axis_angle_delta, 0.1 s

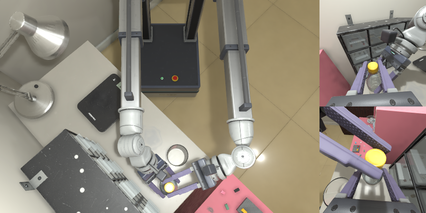R 945 -32 130, 50 47 -73, 68 -73 -1, 58. L 942 -36 218, 35 -86 -36, -93 -38 0, 30. Camera 903 -61 974, -28 0 -96, 0 100 0

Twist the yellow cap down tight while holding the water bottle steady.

right position: 0.0 0.1 0.0; rotation: -0.80 -0.23 0.55 0.2; gripper: 4.7
left position: -0.1 0.0 -0.1; rotation: 0.00 0.01 -1.00 9.5; gripper: 1.8
